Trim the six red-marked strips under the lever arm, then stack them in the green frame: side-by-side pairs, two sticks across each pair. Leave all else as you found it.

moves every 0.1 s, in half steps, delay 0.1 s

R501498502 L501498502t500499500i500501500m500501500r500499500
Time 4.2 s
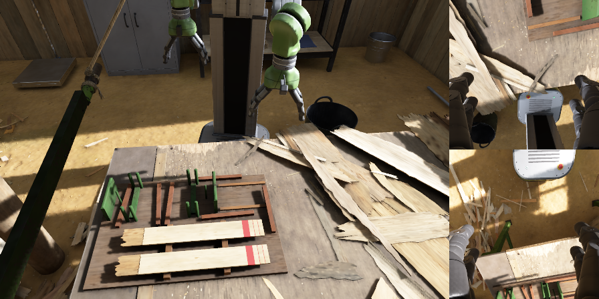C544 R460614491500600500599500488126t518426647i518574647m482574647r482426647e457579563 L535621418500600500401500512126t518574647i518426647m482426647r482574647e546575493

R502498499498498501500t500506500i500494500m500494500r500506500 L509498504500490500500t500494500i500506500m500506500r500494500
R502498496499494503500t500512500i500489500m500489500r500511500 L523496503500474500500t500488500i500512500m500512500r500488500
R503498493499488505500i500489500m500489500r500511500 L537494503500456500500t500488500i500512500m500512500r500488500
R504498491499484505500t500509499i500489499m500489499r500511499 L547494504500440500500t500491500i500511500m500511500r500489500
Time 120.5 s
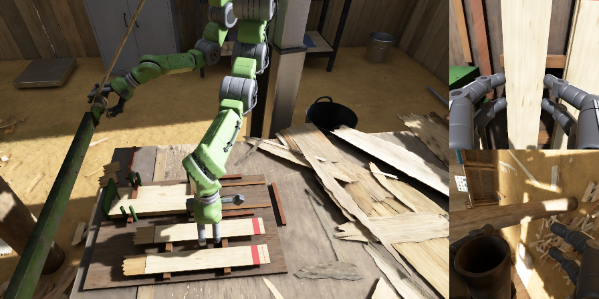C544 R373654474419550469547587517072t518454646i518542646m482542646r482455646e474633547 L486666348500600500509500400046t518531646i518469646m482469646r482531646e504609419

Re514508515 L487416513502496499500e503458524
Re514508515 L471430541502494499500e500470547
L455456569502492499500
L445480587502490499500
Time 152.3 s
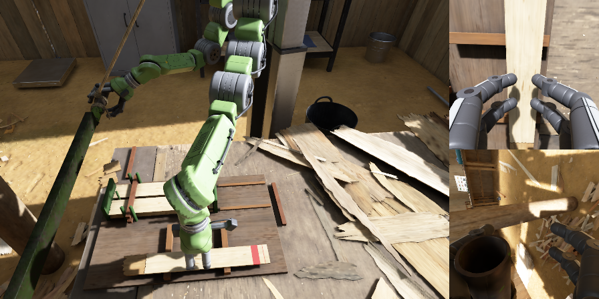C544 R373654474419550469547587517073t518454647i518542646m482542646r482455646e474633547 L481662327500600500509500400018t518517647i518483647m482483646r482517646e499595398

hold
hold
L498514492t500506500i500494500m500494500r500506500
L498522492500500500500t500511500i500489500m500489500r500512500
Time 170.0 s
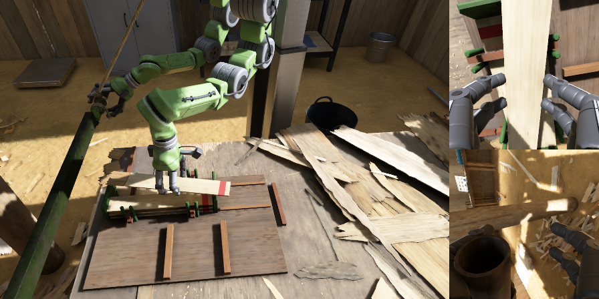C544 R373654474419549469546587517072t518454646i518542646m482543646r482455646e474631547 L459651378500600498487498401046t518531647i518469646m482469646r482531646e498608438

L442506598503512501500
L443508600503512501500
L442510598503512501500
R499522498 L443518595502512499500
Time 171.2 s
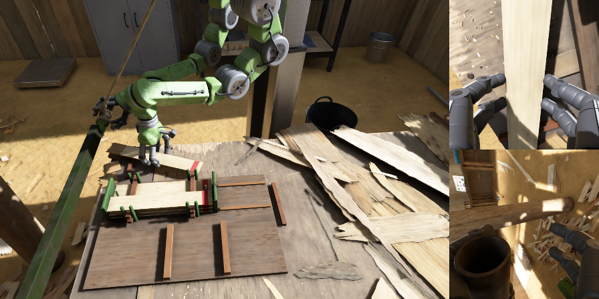C544 R373670474419549469546587516073t518454646i518542646m482543646r482453646e474635547 L437670418500600499471500404046t518531647i518469646m482469646r482531646e500620455

Ri500499500
hold
Rm500501500
R497530499i500501500r500505500 L493508497
R499550498 L489514497
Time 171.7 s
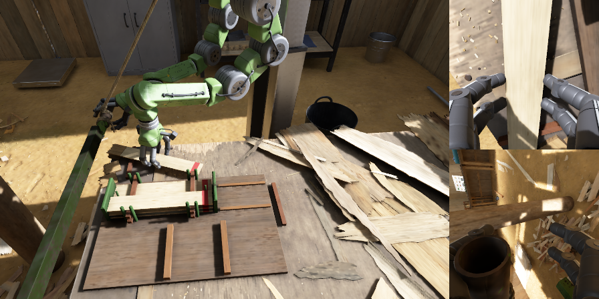C544 R373671474419549469547587516072t518454646i518541646m482541646r482453646e474635547 L437671418500600499471499404046t518531647i518469646m482469646r482531646e500621455

R499574498r500504501 L486518497
R498590497 L485516495
R498590497r500505501 L488514496502500499500
R500582496t500503501i500498500m500499500r500507501
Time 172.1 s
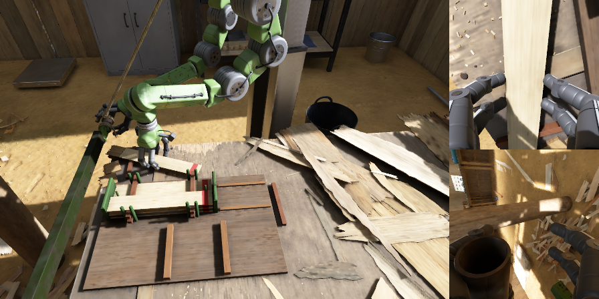C544 R373679473419549468546587516073t518453646i518542646m482542646r482452646e474636546 L435673418500600499471499404046t518531647i518469646m482469646r482531646e499621455

R500572496i500497500m500497500r500509501
R498562497t500504500
R499550498t500503500m500498500
R499540498t500502500i500501500m500501500r500508501
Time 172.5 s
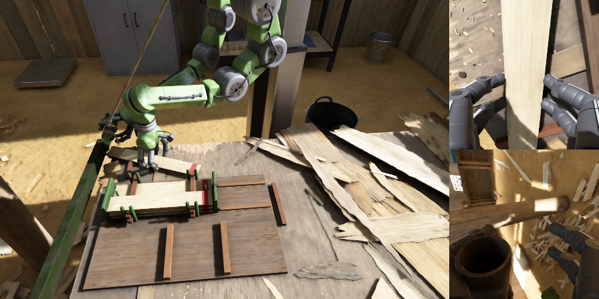C544 R373688473419549468546587515070t518454646i518540646m482540646r482452645e472637545 L435673419500600500471500404046t518531647i518469646m482469646r482531646e498621455

Rr500507501
Rt500500501i500502500m500502500r500506501
hold
Ri500502500m500502500
Ri500501500m500501500
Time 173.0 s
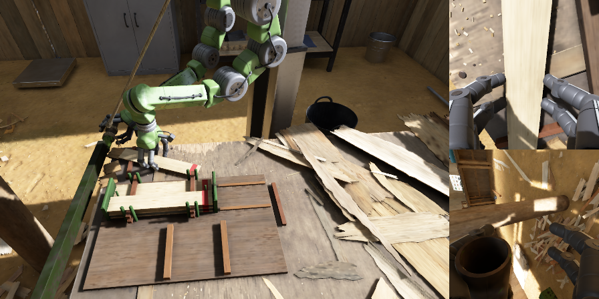C544 R373690473419549468547587515073t518453647i518542646m482542646r482451645e472637545 L435673418500600500471500404046t518531647i518469646m482469646r482531646e498621455

Rt500503500i500498500m500498500r500508501 L494508494
Rt500505500i500496500m500496500r500511501
Rt500506500i500495500m500495500
Rt500504500i500498500m500498500r500509501
Rt500502500i500501500m500501500r500507501 L495506496
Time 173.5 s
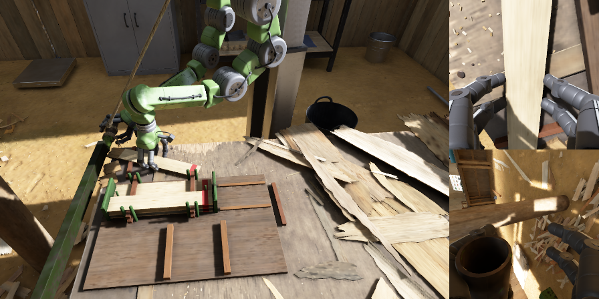C544 R373690473419549467547587515066t518456646i518538646m482538646r482453645e472637545 L435673418500600500471500404046t518531647i518469646m482469646r482531646e498621454

Rt500501500r500505501
R498510501t500500501i500501500m500501500r500502500 L498490489497496499500
R498484501t500500501i500499500m500499500r500500501 L502468480495490499500
R498452504t500499500i500501500m500501500r500499500 L505444466491480501500
R498434504t500499500r500499500 L507430458487472501500
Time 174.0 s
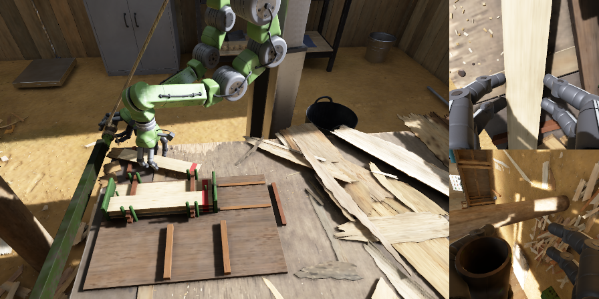C544 R373686473419549468547587515069t518454647i518539646m482539646r482451645e473637545 L435670417501600498474498403046t518531647i518469646m482469646r482531646e498620454

R497422502t500499500i500503500m500503500r500499500 L511430444484468500500
R498416501t500498500i500505500m500505500r500498500 L515442432484468500500
R497412499t500498500i500509500m500509500r500498501 L520462418486470499500
R497410499r500499502 L526480407486472499500
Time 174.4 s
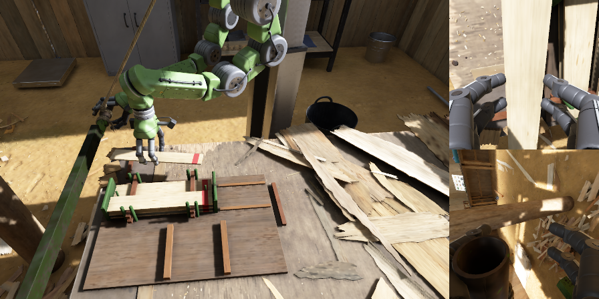C544 R373667474419549468547587517076t518450646i518541646m482541646r482448645e474634547 L438655406501599487495487401046t518531647i518469646m482469646r482531646e497616452

R498410497t500500501 L524496408490482499500
R498408497t500501501r500502502 L521506419496492500500
R499414494t500502501 L515512440
R499422494t500503501r500502501 L510514459
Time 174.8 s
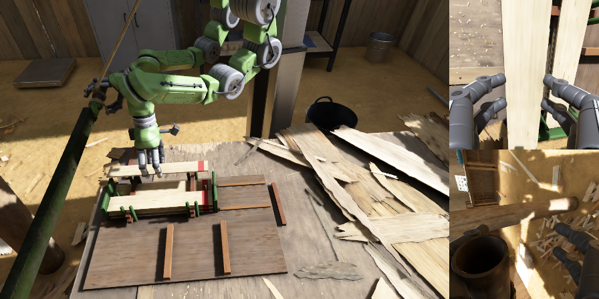C544 R373646474419550469547587517085t518447646i518548646m482548646r482447647e474630546 L444652388503598481509481402046t518531647i518469646m482469646r482531646e495615446

R500440496i500499500m500499500r500500501 L504514476
R499450494t500506500i500493500m500493500r500505500
R505456497t500508500i500490500m500489500r500509500
R513454502m500491500
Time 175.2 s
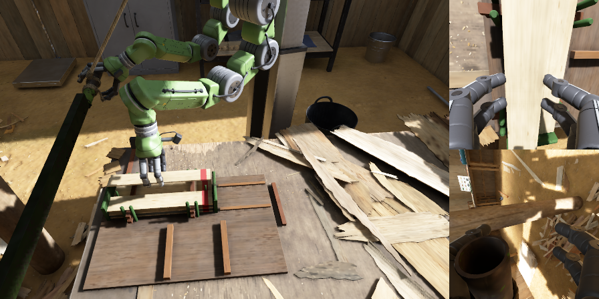C544 R374632473419550469547587517081t518450647i518547646m482547646r482448648e471627544 L446653383502598481509481402046t518531647i518469646m482469646r482531646e495615444

R522442505t500498500i500505500m500505500r500500499
R530428507m500509500
R546430514
R562446521
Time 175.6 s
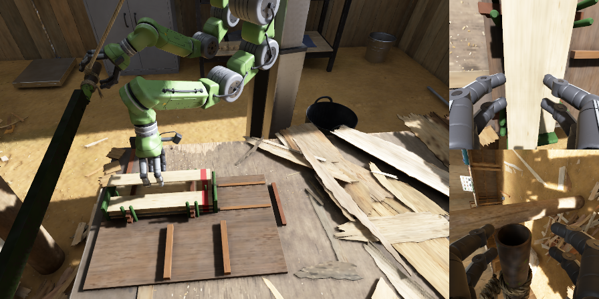C544 R378619475419549469546587517076t518453647i518545647m482545647r482453647e472624543 L446653383502598481509481402046t518531647i518469646m482469646r482531646e495615444

R565460522e541488541
R555468518
R542476512
R530486507
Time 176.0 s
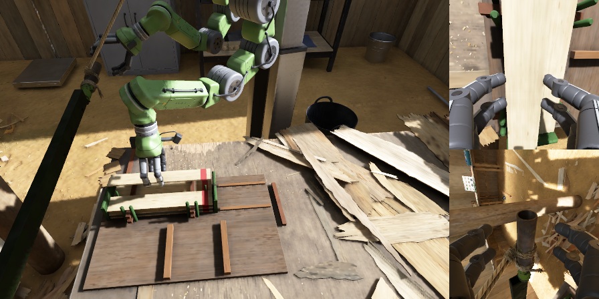C544 R391608480419549469546587517081t518451647i518548646m482549646r482452647e477621548 L446653383502598481509481402046t518531647i518469646m482469646r482531646e495614444

R515494502
R503500498
hold
hold
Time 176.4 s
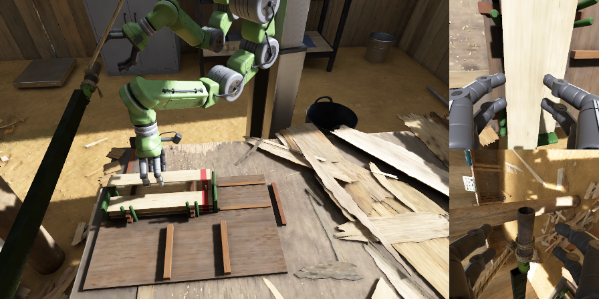C544 R395606481419550469547587517081t518451647i518548646m482549646r482451647e479620550 L445653383502598481509481402046t518531647i518469646m482469646r482531646e495615444

hold
hold
L498504497t500493498
L499504498
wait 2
L498504497
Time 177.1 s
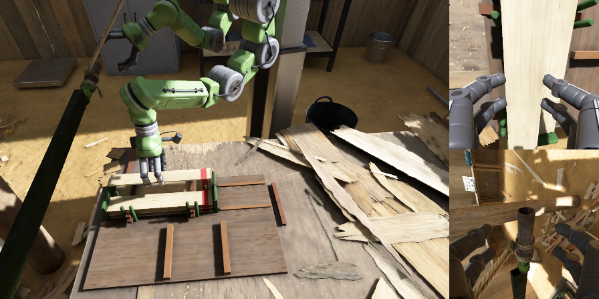C544 R395606481419550469547587517081t518451647i518548646m482549646r482451647e479620550 L446653383502598481509481402045t518531646i518469646m482469646r482531646e495615444

hold
L498512497
L498530497
L498544497
L498544497
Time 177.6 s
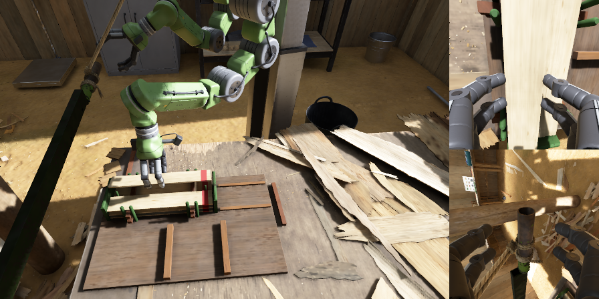C544 R395606481419550469547587517081t518451647i518548646m482549646r482451647e479620550 L446656383503598481509481402045t518531646i518469646m482469646r482531646e495615444

L498534497
hold
hold
hold
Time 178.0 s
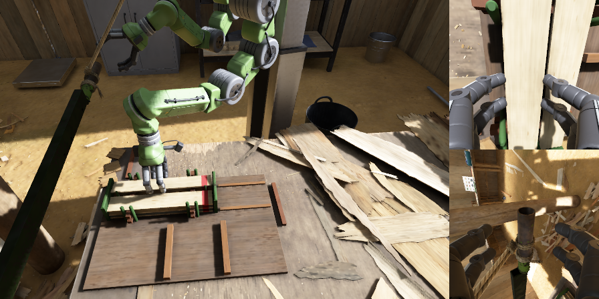C544 R395606481419550469547587517081t518451647i518548646m482549646r482451647e479620550 L446661383502598481509481402045t518531646i518469646m482469646r482531646e496618445

hold
Lt500496499i500505499m500505499r500495499
L498506497t500499500i500501500m500501500r500499500
Lt500501500i500499500m500499500r500501500
Lt500502500i500499500m500499500r500502500
Lt500502500i500498500m500498500r500502500
Lt500503500i500497500m500497500r500503500
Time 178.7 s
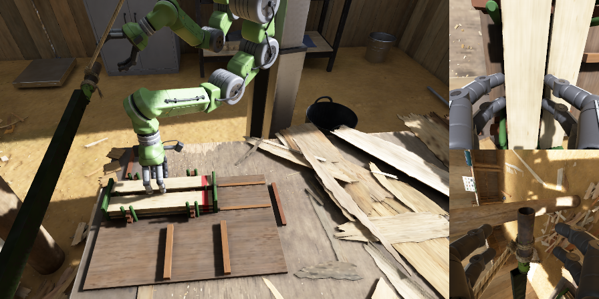C544 R395606481419550469547587517081t518451647i518548646m482549646r482451647e479620550 L446661383502598481509481402049t518533646i518467647m482468646r482533646e496618445

Li500497500r500503500
Lt500502500m500497500
Li500498500
Lt500501500
L494502501500496500500
L483492515501484502500
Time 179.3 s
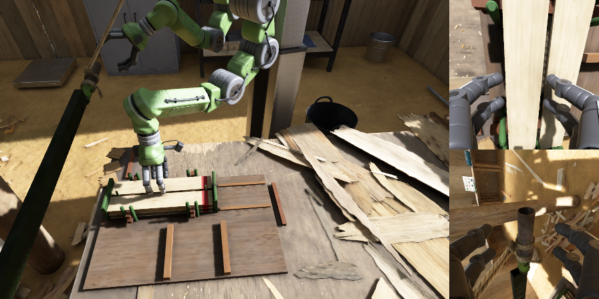C544 R395606481419550469547587517081t518451647i518548646m482549646r482451647e479620550 L446661383502598481509481402055t518535646i518464646m482464646r482536646e496618445

L470486528504468502500
L457490540506450506500
L449496547506438506500
L448502550507434508500
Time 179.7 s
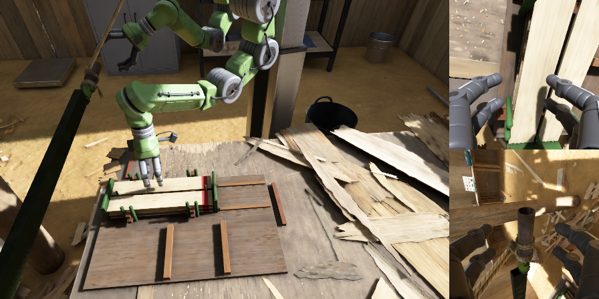C544 R395606481419550469547587517081t518451647i518548646m482549646r482451647e479620550 L441658389504598483530483406056t518536646i518464646m482464646r482536646e493617445

L452502548507432508500
L454504544507430508500
L454504544507430508500
L454504544507432508500
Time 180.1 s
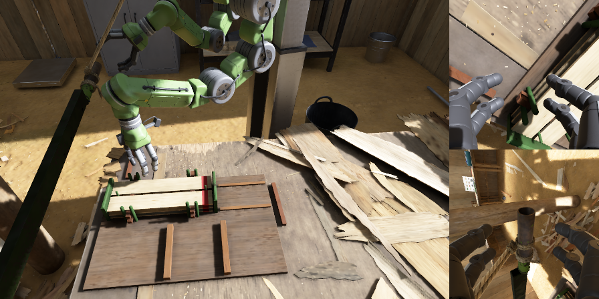C544 R395606481419550469547587517081t518451647i518548646m482549646r482451647e479620550 L431658399506599490572489431056t518536646i518464646m482464646r482536646e487617445

L454504544507432508500
L453504547507434508500e490498515
L453506547504438507500e492496519
L456506543504446507500e494498520
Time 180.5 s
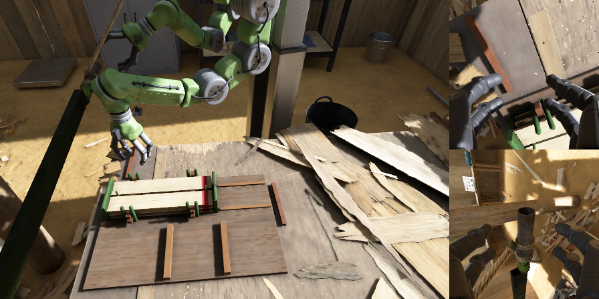C544 R395606481419550469547587517081t518451647i518548646m482549646r482451647e479620550 L422658410504600496596495472056t518536646i518464646m482464646r482536646e482618446

L463510536506456506500e497502518
L469512526505468504500e501502518
L480514517502480503500
L488512507501490502500
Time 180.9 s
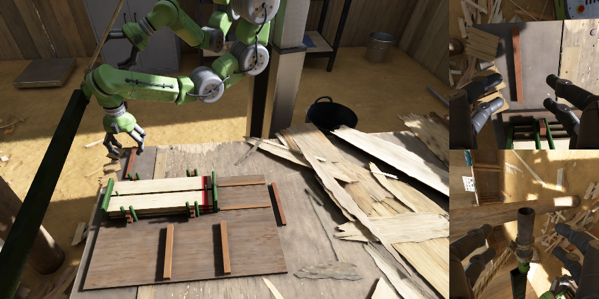C544 R395606481419550469547587517081t518451647i518548646m482549646r482451647e479621549 L414658418501600500600499505056t518536646i518464646m482464646r482536646e479618447

hold
hold
hold
L498514497t500496500i500504500m500504500r500496500
L498522497t500490500i500510500m500510500r500490500
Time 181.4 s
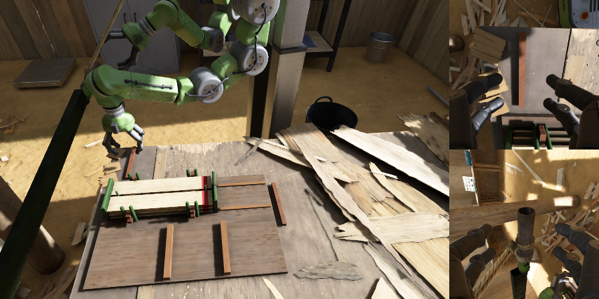C544 R395606481419550469547587517081t518451647i518548646m482549646r482451647e479621549 L413659419500600500600500509056t518536646i518464646m482464646r482536646e479619448

L496530498t500488500i500512500m500512500r500488500
L496536498t500488500i500512500m500512500r500488500
L497540499t500499500i500502500m500502500r500498500
L498540497t500496499i500507498m500507498r500493498
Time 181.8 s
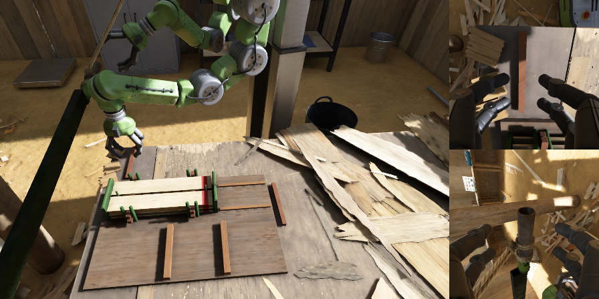C544 R395606481419550469547587517081t518451647i518548646m482549646r482451647e479621549 L413664419500600500600500509033t518524646i518474647m482475646r482525646e479621448

L498536497t500497500i500504500m500503500r500496500
L498534497t500497500i500503500m500503500r500497500
L496528498t500496499i500506499m500506499r500494499
L496524498t500499501i500501501m500502501r500499501
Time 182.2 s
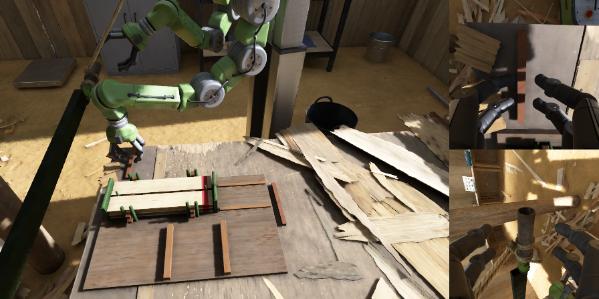C544 R395606481419550469547587517081t518451647i518548646m482549646r482451647e479621549 L413671419500600500600500509025t518520646i518479646m482479646r482520646e480624448

L498520497500502500500t500498499i500504499m500503499r500496499
L499518498t500500501i500499501m500499501r500502501
hold
Lr500502501
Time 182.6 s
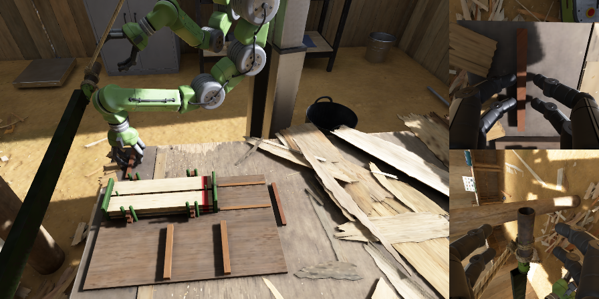C544 R395606481419550469547587517081t518451647i518548646m482549646r482451647e479621549 L413674419500600500600500508020t518519646i518482646m482482646r482517646e480625448

hold
hold
Lt500495500i500505500m500504500r500495500
hold
Lt500495500i500505500m500504500r500495500
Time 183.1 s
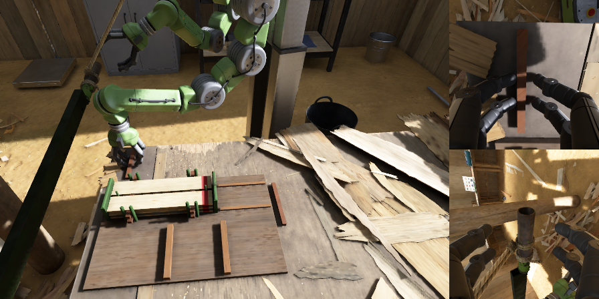C544 R395606481419550469547587517081t518451647i518548646m482549646r482451647e479621549 L413674419500600500600500508018t518517647i518483647m482482646r482518647e480625449

Lt500496500i500505500m500504500r500495500
Lt500499500i500502500m500501500r500498500
Lt500495498i500507497m500507498r500493497
Lt500491496i500513494m500512495r500488494
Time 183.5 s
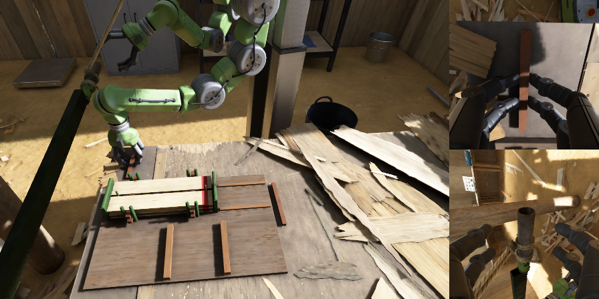C544 R395606481419550469547587517081t518451647i518548646m482549646r482451647e479621549 L413674419500600500600500508010t518513647i518487647m482486646r482513647e480625449

Lt500489495i500516493m500515493r500485493
L499494491m500514494
L501474483
L506452471t500490496
L509434457
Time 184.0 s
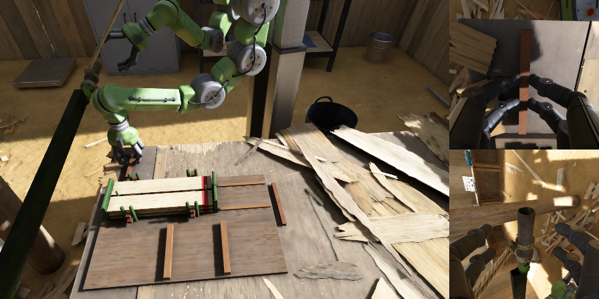C544 R395606481419550469547587517081t518451647i518548646m482549646r482451647e479621549 L413671418500600500600500508007t518512646i518489646m482488645r482511645e480624448

L514426442
L517428431
L520444418
L523464407
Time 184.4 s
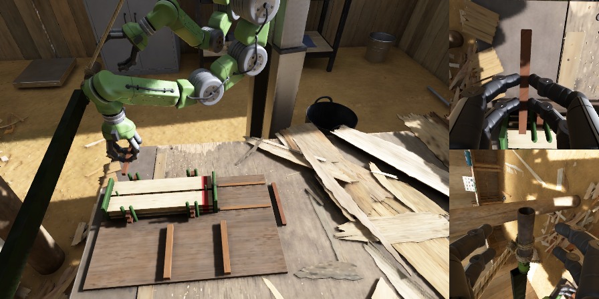C544 R395606481419550469547587517081t518451647i518548646m482549646r482451647e479621549 L417656408500600500600500508007t518511646i518489646m482488645r482511645e479617443

L527484402
L528496399
L526508407
L521512419
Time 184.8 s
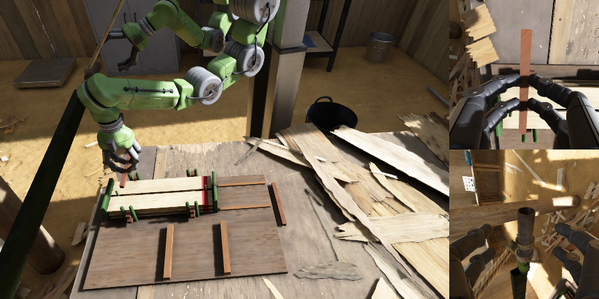C544 R395606481419550469547587517081t518451647i518548646m482549646r482451647e479621549 L423650388500600501600500508007t518511646i518489646m482488645r482511645e478611433

L516514437
L511514452
L505512469
L501510486
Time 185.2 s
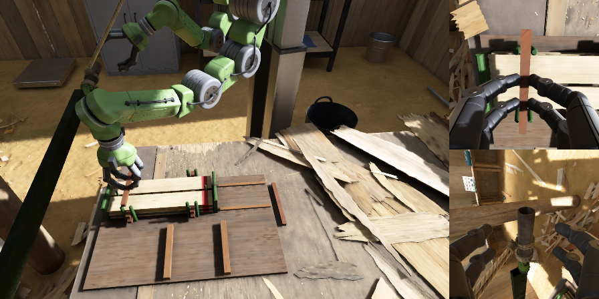C544 R395606481419550469547587517081t518451647i518548646m482549646r482451647e479621550 L427652375500600500600500508007t518511646i518489646m482488645r482511645e477609426

hold
hold
hold
L494508494500498500500
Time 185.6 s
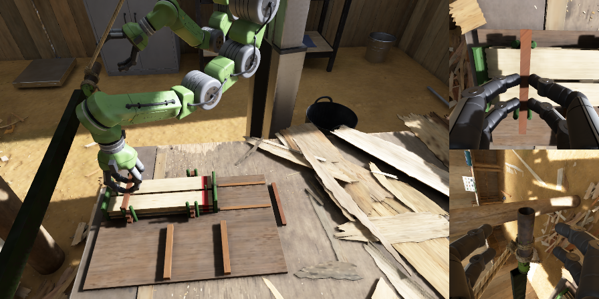C544 R395606481419550469547587517081t518451647i518548646m482549646r482451647e479621550 L428652374500600500600500508007t518511646i518489646m482488645r482511645e478609425

L494514494502496499500
L495526496
L497540495
L497540495
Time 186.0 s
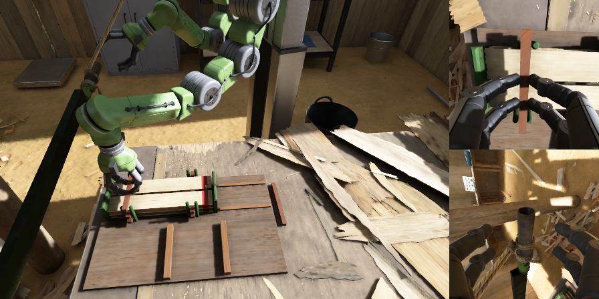C544 R395606481419550469547587517081t518451647i518548646m482549646r482451647e479621550 L427655374501600501599499510007t518511646i518489646m482488645r482511645e477610425

L497530495
L496518498
hold
hold
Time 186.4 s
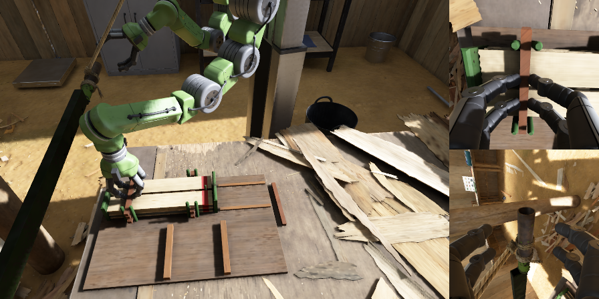C544 R395606481419550469547587517081t518451647i518548646m482549646r482451647e479621550 L427659374501600501599499510007t518511646i518489646m482488645r482511645e478612425

L497506495
Lt500492496i500511495m500510496r500490496
Lt500497499i500504499m500504499r500497499
Lt500501500i500499500m500499500r500501500
Lt500501500i500499500m500499500r500501500
Lt500502500i500498500m500498500r500502500
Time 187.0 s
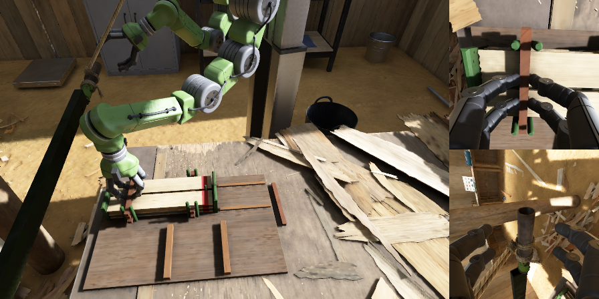C544 R395606481419550469547587517081t518451647i518548646m482549646r482451647e479621550 L427659374501600501599499510009t518513646i518487646m482487646r482513646e478613425

Lt500502500i500498500m500498500r500502500
hold
Lt500502500i500498500
L497502495t500502500i500498500m500499500r500502500
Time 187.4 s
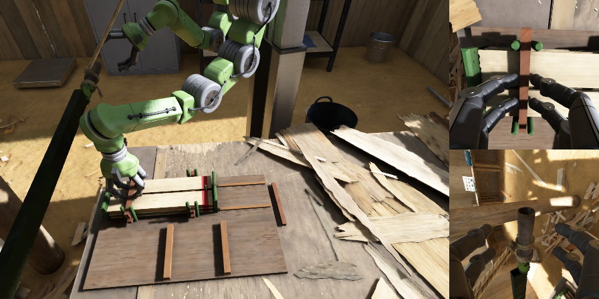C544 R395606481419550469547587517081t518451647i518548646m482549646r482451647e479621550 L427659374501600501599499510013t518515646i518485646m482485646r482515646e478613425

L497482495m500499500
L502460496500498500500
Re509504515 L533454497500488500500i500499500m500499500e529480520
L569464498499478498500m500499501r500501501
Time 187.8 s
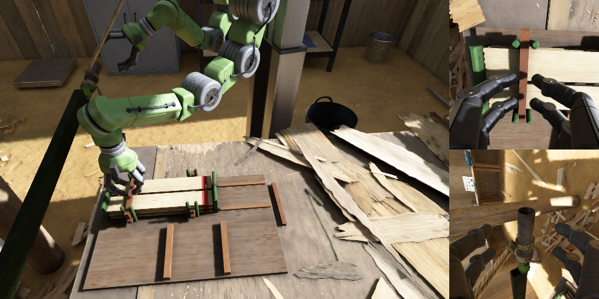C544 R395606481419550469547587517081t518451647i518548646m482549646r482451647e479621550 L428653374500600500599500511017t518517646i518484646m482484646r482516646e478611425

L597480498499468498500
L609496499501462497500
L613504497501458497500
L611506498501456497500
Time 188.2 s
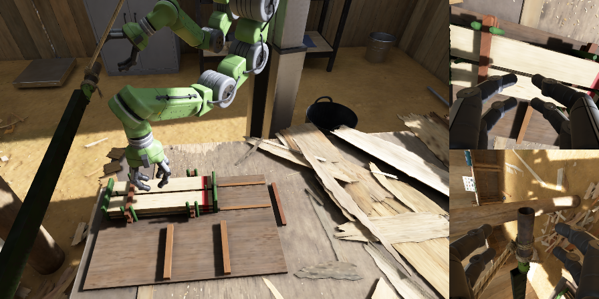C544 R395606481419550469547587517081t518451647i518548646m482549646r482451647e479621549 L449648374501600500594500534017t518517646i518483646m482483647r482517647e489611430

L613508497501452497500
L613508497500450496500
L613508497500448496500
L613506497500448496500
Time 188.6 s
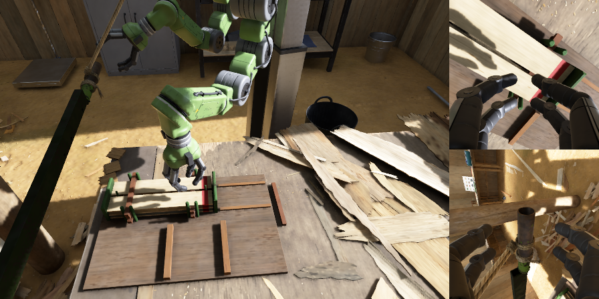C544 R395606481419550469547587517081t518451647i518548646m482549646r482451647e479621549 L472648375502600499577499563017t518517646i518483646m482483647r482517647e501614436

L614506499500446496500
L614508499501446497500
L614508499501448497500
L613506497500450496500
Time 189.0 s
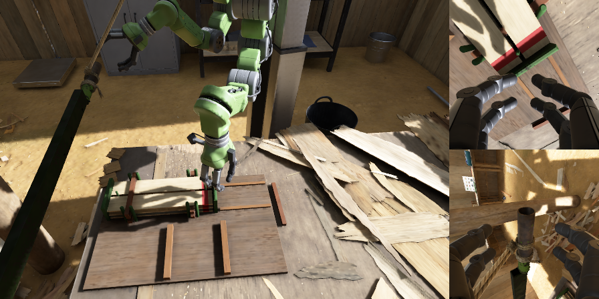C544 R395606481419550469547587517081t518451647i518548646m482549646r482451647e479621549 L496648375502600500548499588017t518517646i518483646m482483647r482517647e509615442

L614506499500450496500
L614506499498452497500
L611506498498456497500
L608506498500462496500
